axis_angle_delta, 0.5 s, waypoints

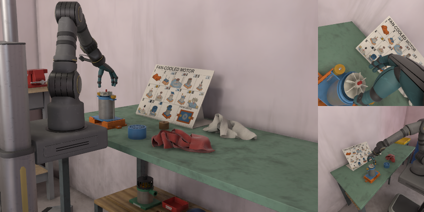R 434 275 197, 0 2 -100, 100 0 0, 67, tips 13 -1 104, 20 79 105, 5 79 105. Base. Camera -620 -1223 463, 67 72 -20, 73 -68 1

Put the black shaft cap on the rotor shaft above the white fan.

position: 2.4 -9.7 -0.7; rotation: -0.02 0.01 -1.00 17.0; gripper: 3.8; thumb: 0.0 1.4 0.0; index: 0.0 -1.3 0.0; middle: 0.0 -1.3 0.0
base: 0.0 0.0 0.0
